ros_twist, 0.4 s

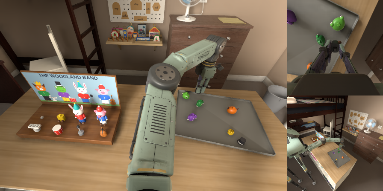R 859 -249 871, 0 0 -100, 98 19 0, 21. Base. Head 5 42. Camera 239 7 1352, 74 6 -67, 9 -100 0

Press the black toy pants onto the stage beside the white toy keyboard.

twist: {linear: {x: -0.015, y: 0.024, z: 0.013}, angular: {x: 0.00, y: 0.00, z: 0.14}}
gripper: {position: 0.012}
cmd_vel: {linear: {x: 0.000, y: 0.000}, angular: {z: 0.000}}
head: {pan: 0.00, tilt: 0.00}
